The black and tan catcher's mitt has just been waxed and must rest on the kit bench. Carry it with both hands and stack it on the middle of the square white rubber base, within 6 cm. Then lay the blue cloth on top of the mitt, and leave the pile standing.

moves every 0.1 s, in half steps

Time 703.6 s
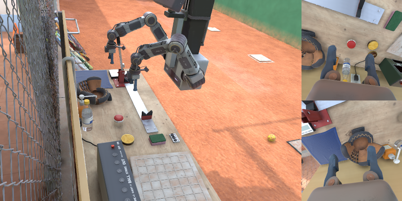C533 R449676627500600500532500405072e509599643 L493683557500600500532500405072e545599536

hold
R499504496501488504500 L496504495496512505500
R499508488500470513500 L489512488491530512500
R497512480500450523500 L480520480486550521500
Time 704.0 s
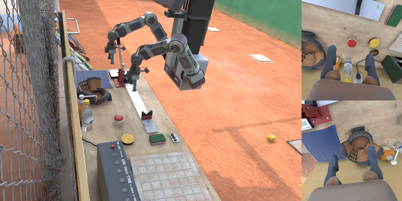C533 R449676626496600500540501409072e509599643 L492684556496600498524498403072e546598537

R498516474500434530500 L476526475482566526500
R497518470501424534500 L471528472480574530500
R498518467502420536500 L471530472478578531500
R496518465500420537500 L468530471477580532500
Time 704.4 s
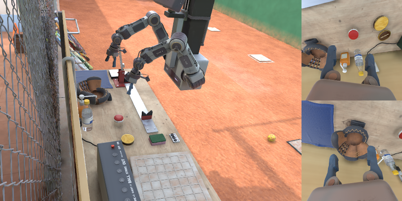C533 R448679621479598495573513433072e514596639 L488689551478597492484488402072e546598540

R496518465500420537500 L468528471478580534500
R496520465503420538500 L468528471475580534500
R499520466507420540500 L471528472471578532500
R499524466514424542500 L471528472463576530500
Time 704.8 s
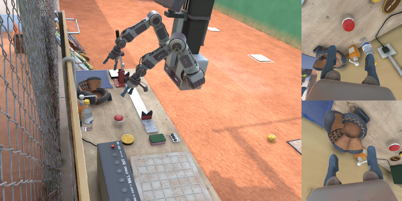C533 R448683615463592484590532471072e516596637 L483693547458590493448469421072e546598540

R498528467520428547500 L471528472454572529500
R498530467524432549500 L470530470448568531500
R498532467528432551500e501516454 L470530470446564531500
R499532466530434553500e488518471 L472528469443564530500
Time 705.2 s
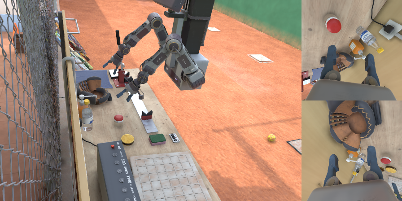C533 R447688610446582479582557512072e517597630 L478698542440579489431442457072e542601543

R499532466530434553500e474518489 L471528472443564530500e461536494
R499532466530436553500e468522494 L471528472442562529500e459542478
R499532466532436553500e463530488 L471528472442560529500
R499536466536440555500e463536480 L471528472436556528500e458552477
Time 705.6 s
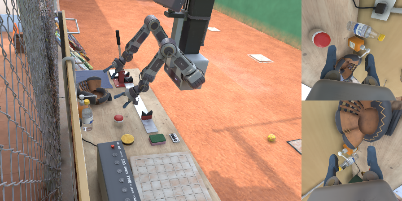C533 R447693604434568470551571548072e513601627 L473703538424565490435424503072e535607541

R499538466542446556500e460544473 L472526469432550529500e456558481
R499544466546452558500e454554472 L472528469426544528500e456564481
R499546466548458561500e450564473 L473528468423538528500e456570485
R501546464550460563500e445576476 L473528470420534527500e458574494
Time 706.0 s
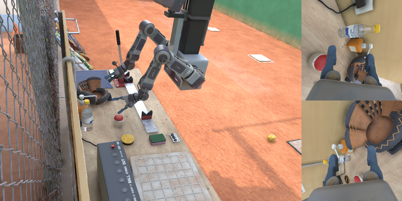C533 R446700599422553466512565575072e506609623 L468707533413547487453426549072e528617539

R501546464550462563500e441586482 L473528470420532527500e460578503
R501544464550462563500e448592477 L476526471420530527500e461582522
R502542466547464560500e460596467 L477526472425530526500e463584538
R504538469544468555500 L478522477432528523500
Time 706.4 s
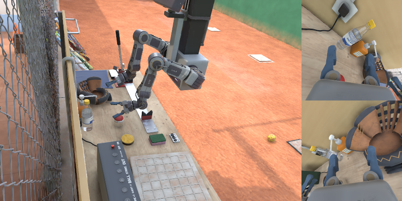C533 R446707593415535461476539589072e497623619 L464711528405527487474450582072e522629542

R504534472536472548500 L481520482441524522500
R503526480525480534500 L484514489456518515500
R502516489514488519500
hold
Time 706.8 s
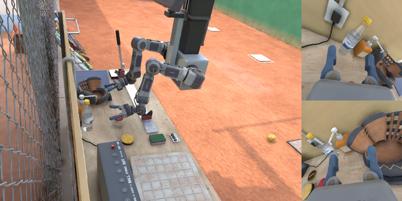C533 R447711590414526456461521590072e496633614 L462713526402517492486468594072e519639547

hold
hold
hold
B498495495
B494483484
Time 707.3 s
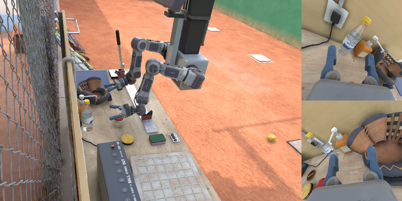C533 R447711590414525456461520590072e496634615 L461713527402517492487469594072e519640547

B489468470
B484456459
B481451454
B482454456
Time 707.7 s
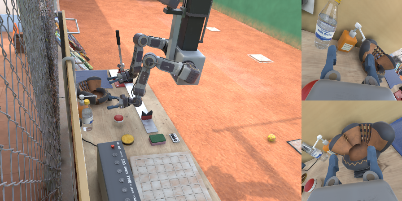C533 R447711622409525466471520593072e498634641 L455713557401517502497469595072e514640571

B486463464
B492478478
hold
hold
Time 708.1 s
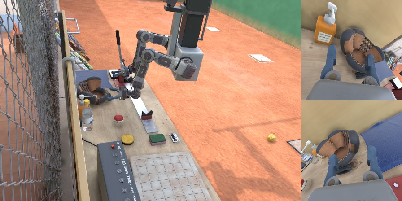C533 R450711644407525472477520595072e502634658 L453714578402517509504469595072e512639587

hold
hold
hold
hold
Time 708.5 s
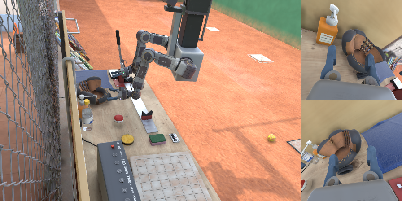C533 R449711642407525472477520595072e502634657 L453713577402517509504469595072e512640586

R482516496e500514493 L490516497
R466532491e499528486 L476530495
R446540485e496538488 L459540496
R438538481e498540487 L446536498
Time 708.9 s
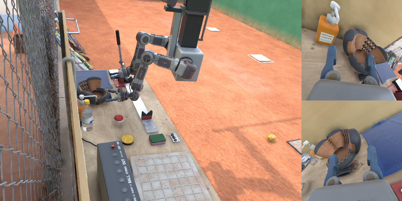C533 R445715641407525473477520595072e501638656 L449717576402517509504469595072e512644586

R438532481e499536488 L441530502
R447526482 L445522504
R465516486 L462512503
L480506503
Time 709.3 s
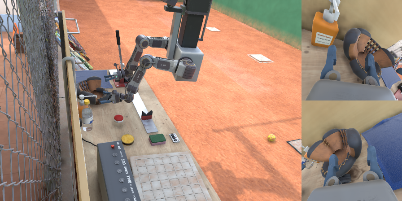C533 R436720638407525472477520595072e501643654 L441721577402516509504469595072e511650586

R493502498
hold
hold
hold
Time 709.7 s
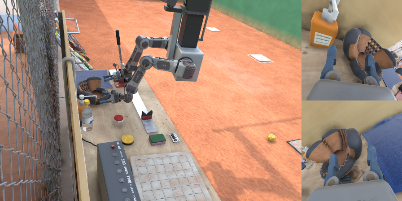C533 R435720638407525472477520595072e501644654 L440721577402517509504469595072e511651586

R475506496 L474504502e496512485
R450514490e502514499 L449510506501498502500e497526480
R429520486e498548497 L428514507e499540476
R424520482 L423514508
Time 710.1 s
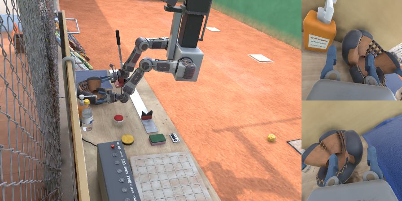C533 R427722637407525472477520595072e501647654 L432723578402516508503468595072e511654583

R434520482 L429514506
R443516480500498500460 L439512506499500498460
R454514485500498500460 L449510506499500498460
R462512489500500500460 L458508504500500500460
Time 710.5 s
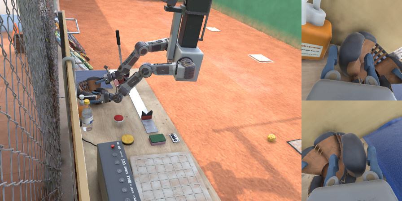C533 R418725634407525472476520595070e501656654 L422725579402516508503469595062e511663581

R474508492 L472506503500500500460
R485504496500500500460 L487504502500502500460
R495502496500500500460 L494502505502502499460
R498500494498498501460 L496500505502500499490
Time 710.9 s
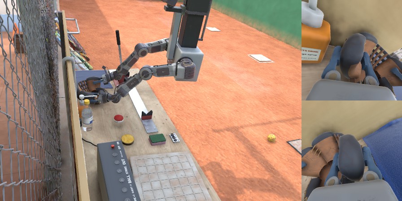C533 R415726634407525473477520595049e501660655 L419725578402516509504468595047e512666579

R501500492498498501490 L498502504500500500490
R500500497500500500490 L500502503499498498490
R501502502502500499490 L500502500499498498490
R501504504502502499490 L500504497499496498490
